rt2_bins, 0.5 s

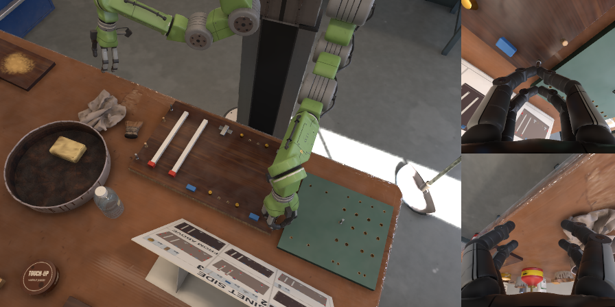R 215 -595 95, 24 -24 -94, 68 73 -1, 72, tips 18 -44 146, 18 44 146, -18 44 146, -18 -44 146. L 607 172 65, 13 8 -99, -60 80 -1, 0, tips 18 4 146, 18 -8 148, -18 -5 146, -18 7 146. Base. Camera 983 112 1064, -48 -12 -87, -30 95 3

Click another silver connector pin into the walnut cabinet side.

0 128 128 128 128 128 128 108 128 128 128 128 128 128 128 128 128 128 128 128 126 128 123 128 128 128 254 128 128 128 128 128 128 128 128 128 128 128 128 128 128 128
